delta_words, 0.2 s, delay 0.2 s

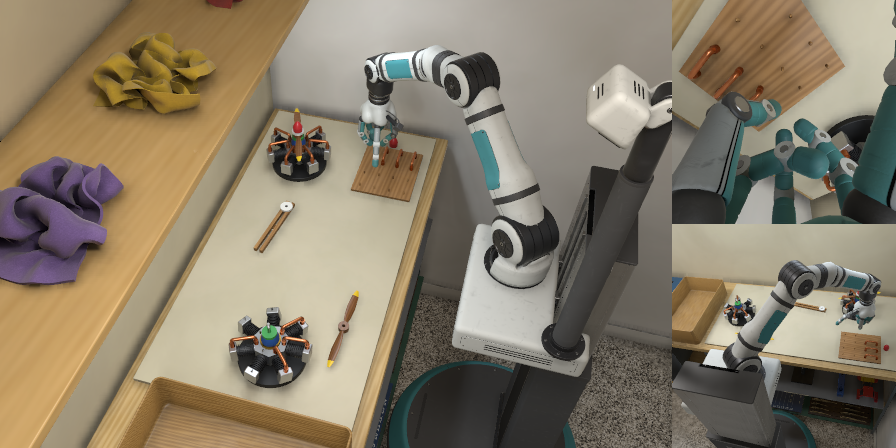R 117 1337 1545, 0 100 0, -92 0 38, 20, tips 0 -18 147, 110 -36 130, 11 15 147, -10 14 147, 20 7 93. Base. Camera 1487, 0 74 67, 100 0 0

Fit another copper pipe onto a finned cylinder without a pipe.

R right 33 down 56 away 64 ccw 6 open 1i501499499m500500500r500500500l500500501 B500500500
